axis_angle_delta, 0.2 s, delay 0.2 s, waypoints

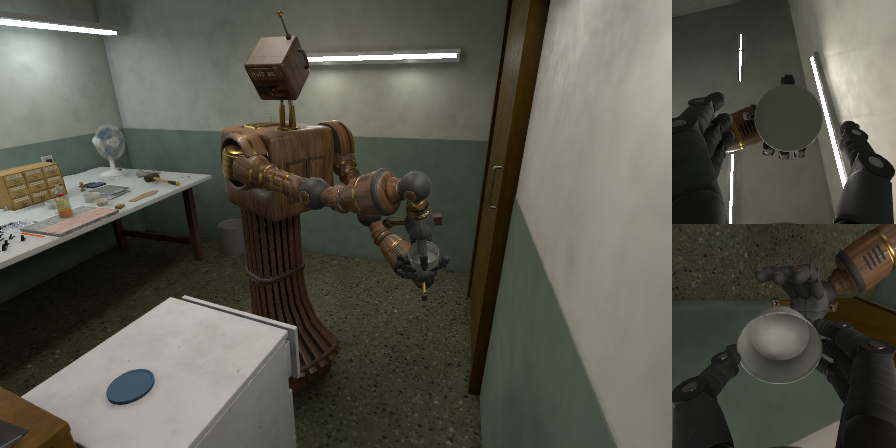R 732 -56 159, -10 39 -91, -62 70 37, 79, tips 0 -53 145, 23 37 146, 0 43 146, -23 38 147. L 720 -33 109, 36 -65 66, 77 61 18, 117, tips 0 71 145, 23 -67 147, 0 -63 147, -23 -63 147. Camera 1253 -885 634, -67 64 -38, 69 72 -2

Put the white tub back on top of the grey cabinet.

right position: 1.6 -7.5 2.3; rotation: -0.39 0.85 -0.35 0.5; gripper: 6.5; thumb: 0.0 1.4 0.0; index: 0.0 -0.8 -0.1; middle: 0.0 -0.9 -0.1; ring: 0.0 -0.8 -0.1
left position: 0.1 -0.1 0.0; gripper: 12.5; thumb: 0.0 0.3 0.0; index: 0.0 -0.4 0.0; middle: 0.0 -0.7 0.0; ring: 0.0 -0.8 -0.1
